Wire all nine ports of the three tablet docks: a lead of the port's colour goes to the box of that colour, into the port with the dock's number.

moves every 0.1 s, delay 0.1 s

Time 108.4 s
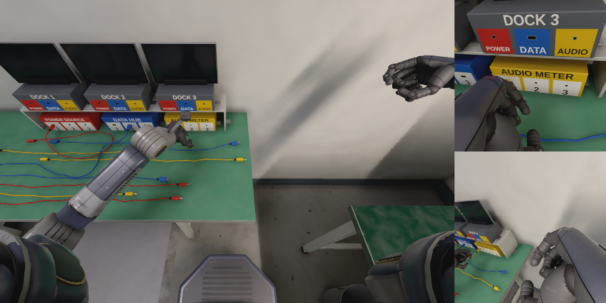C554 R596566341419556484481500598011t517529607i518566608m506543574r490540566l478539560e627561252 L468631358545587522544499410012t517472606i517434608m506456574r490460566l479461559e403610269 E500554

L547512511501514500500e517494529
L543514513500511500500e520495527
L537515514500508500500e520496524
L527513512501505499500e517497519
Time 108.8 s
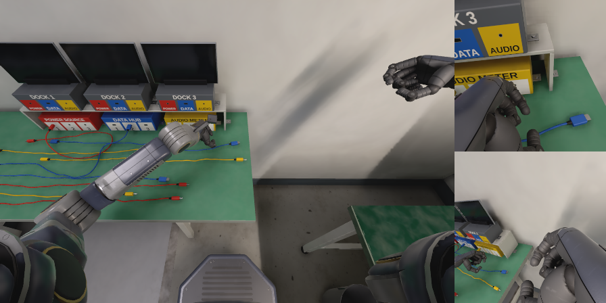C554 R596566341419556484481500598011t517529607i518566608m506543574r490540566l478539560e627561252 L489636362548587512524500403012t517472606i517434608m506456574r490460566l479461559e410608282 E500554

L518509509501503499500
L508504504
hold
hold
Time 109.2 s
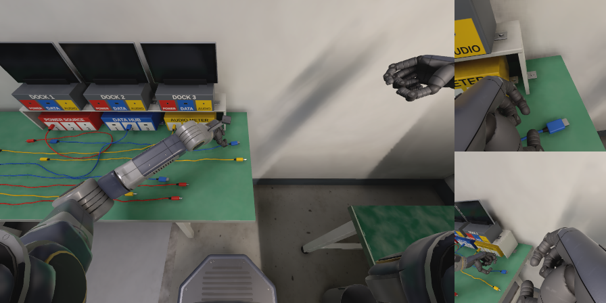C554 R596566341419556484481500598011t517529607i518566608m506543574r490540566l478539560e627561251 L498640366549587509519500402012t517472606i517434608m506456574r490460566l479461559e415606287 E500554

L499499499500500500500
hold
L502502500
L507508501
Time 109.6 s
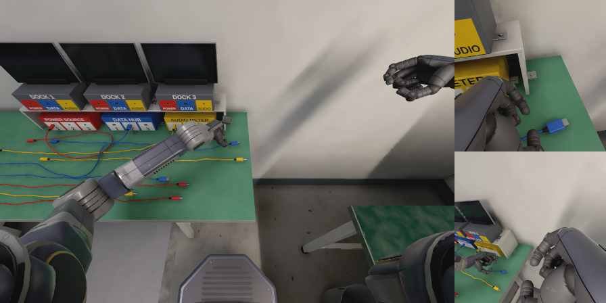C554 R596566341419556484481500598011t517529607i518566608m506543574r490540566l478539560e627561251 L499640366549587509519500402012t517472606i517434608m506456574r490460566l479461559e415606287 E500554

L513515502
L517520503
L515520503
L510517502
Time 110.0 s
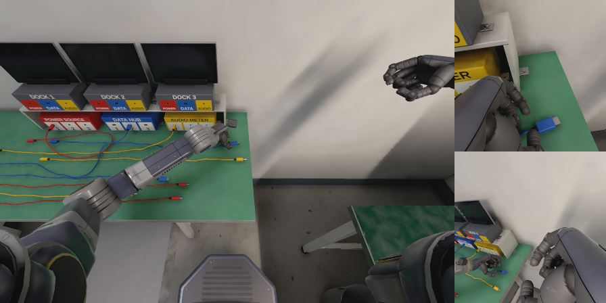C554 R596566341419556484481500598011t517529607i518566608m506543574r490540566l478539560e627561252 L504647367549587509519500402012t517472606i517434608m506456574r490460566l479461559e420608289 E500554

L505511500
hold
hold
L499499499
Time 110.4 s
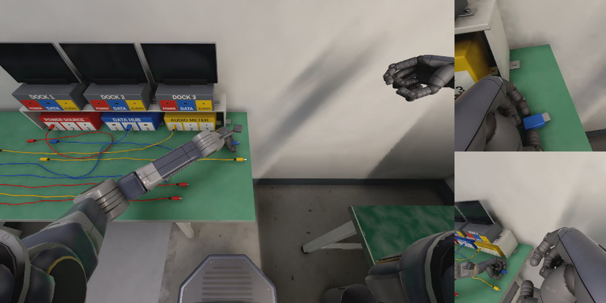C554 R596566341419556484481500598011t517529607i518566608m506543574r490540566l478539560e627561251 L507652368549587509519500402012t517472606i517434608m506456574r490460566l479461559e423609289 E500554

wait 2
L499500499
L499501499
L499501499
L499502499
L499503499
L499504499e500498502
L499499499i500501500e501500501
Lt500499501e501501500
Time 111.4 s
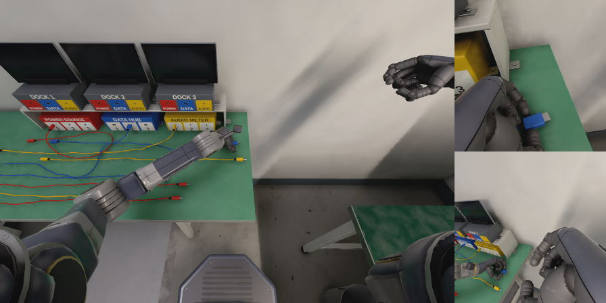C554 R596566341419556484481500598011t517529607i518566608m506543574r490540566l478539560e627561252 L507652368549586510519500402012t518472606i517434607m506456574r490460566l479461559e423609289 E500554

hold
hold
hold
hold
hold
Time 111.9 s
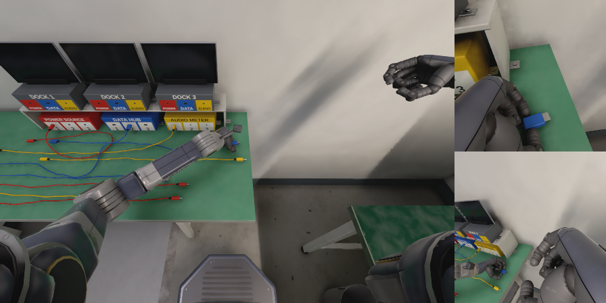C554 R596566341419556484481500598011t517529607i518566608m506543574r490540566l478539560e627561252 L507652368549587509519500402011t517471607i517435608m506456574r490460566l479461559e423610289 E500554

Lt499501500
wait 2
Lt500496500i501505500
Lt500495500
Li500505500
Lt500498500
Lt500499498i500503498m500500499r500500499
Lt500496497i501506497m500500497r500500497l500500498
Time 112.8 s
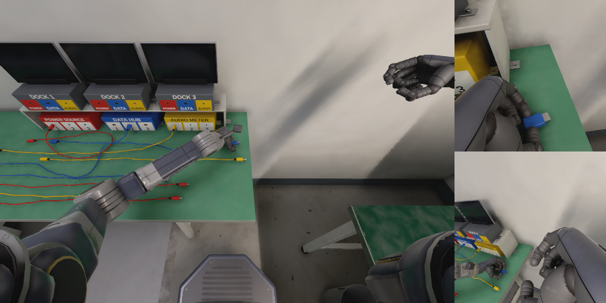C554 R596566341419556484481500598011t517529607i518566608m506543574r490540566l478539560e627561252 L507652368549587509519500402005t518468607i518439608m506456574r490460566l479461559e423610289 E500554

Lt500494496i501507496l501500497
Lt501497498i501504498m500500497r500500497
Lt500499499i500503499m500500497r500500497l501499497
Lm500500497r500500497
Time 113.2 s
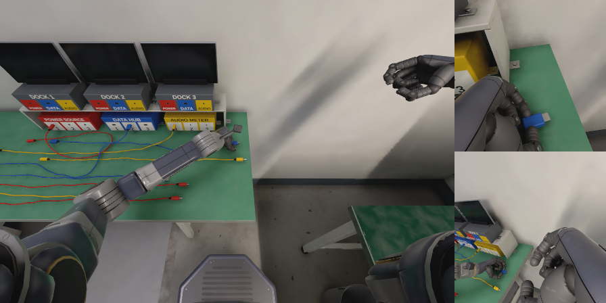C554 R596566341419556484481500598011t517529607i518566608m506543574r490540566l478539560e627561252 L507652368549587509519500402005t518468606i518440607m507456571r490460563l479461557e423610289 E500554

Lm500500497r500500497l500500498
Lt500497499i501505498m500500497r500500497l500500498
hold
Lm500500497r500499498l500499498
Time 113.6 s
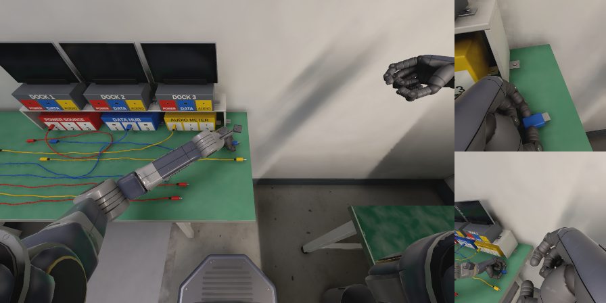C554 R596566341419556484481500598011t517529607i518566608m506543574r490540566l478539560e627561251 L507652368549587509519500402005t518468606i518440608m507456567r490460560l479460554e423610289 E500554

L499498499
L498489499
L495478498m500499499r499499499l500499499
L483473493500497500500
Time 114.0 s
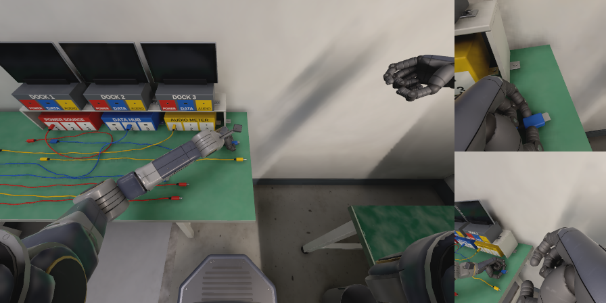C554 R596566341419556484481500598011t517529607i518566608m506543574r490540566l478539560e627561251 L507651368549587509519500402005t518468606i518440608m507456564r490459558l479459552e423609289 E500554

L470474487500493500500
L459479483500490500500i501506498r500498499e478506477
L453484481500490500500t500496498i501506497e476507472
L451486481500489500500t500494497i501507496m500500499e478508469
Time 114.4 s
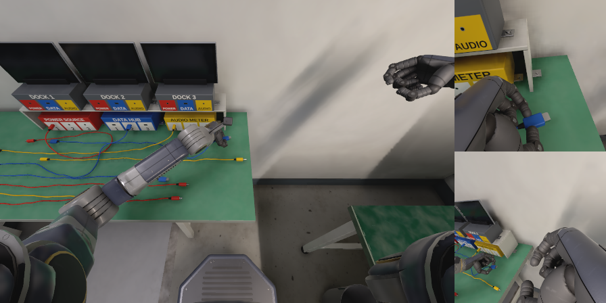C554 R596566341419556484481500598011t517529607i518566608m506543574r490540566l478539560e627561251 L495639364548587514528500404005t518468606i518440608m507455564r490458557l478458552e416610283 E500554

L450487482500489500500i502508496e482508468
L449489485500488500500t500492496i502509495e484507468
L448492488500487500500i502510495e487505470
L447495492500486500500e490504472
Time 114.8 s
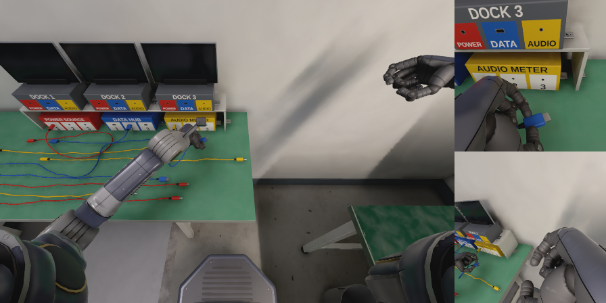C554 R596566341419556484481500598011t517529607i518566608m506543574r490540566l478539560e627561252 L477634358545586522542501409005t518468606i519440608m507455563r490457556l478458551e408614269 E500554

L446498496499486500500e492503475
L447501499499486501500t500493497i501508496r500500499l500500499e494502480
L447503502500485501500t500496498i501506497e495501483
L447503504500485500500t499497498i500505497e496501486
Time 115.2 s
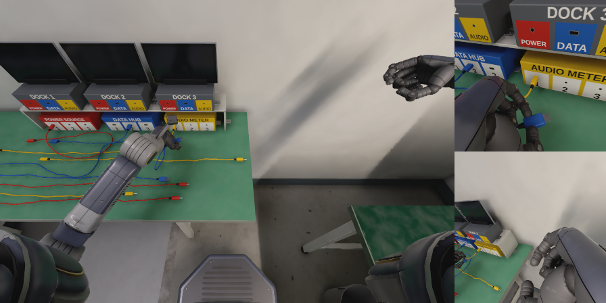C554 R596566341419556484481500598011t517529607i518566608m506543574r490540566l478539560e627561252 L450633356539587531562501421005t518468606i519440608m507455563r490457556l478458551e404616257 E500554

L447503504500485500500e497500489
L447503503500485501500m500500501r500500501l501500501e497499491
L447503503500485501500t500497499e496498494
L447502504500485500500e496497497
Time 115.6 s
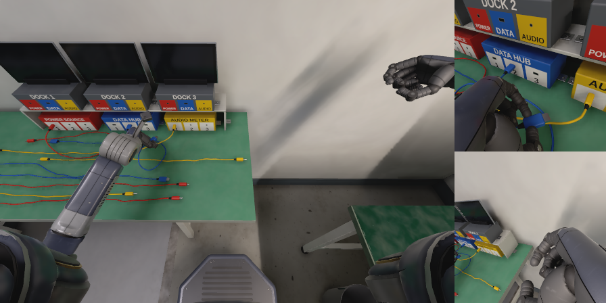C554 R596566341419556484481500598011t517529607i518566608m506543574r490540566l478539560e627561252 L427634358531587539578501438005t518468606i518440608m507455563r490457556l478458551e403616252 E500554

L448502504500485500500e495497499
L448503504501485501500e495496502
L448503504501485501500e494495504
L448503505500485500500e494493508
